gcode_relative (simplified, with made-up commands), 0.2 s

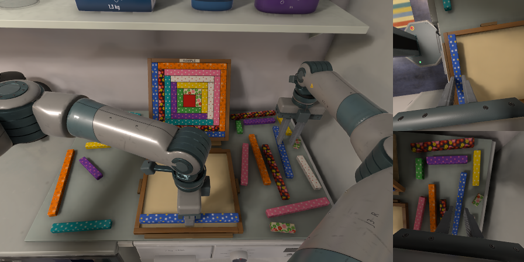R 677 -575 920, 0 0 -100, -6 -100 0, 33. L 405 -242 916, 0 -1 -100, 100 1 0, 21. Base. Camera 129 -243 1492, 72 -2 -70, -1 -100 2

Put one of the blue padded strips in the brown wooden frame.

T2 G91 G1 X0.9 Y0.3 Z-8.8 A-1.3 B0.4 C-0.1 S9.9
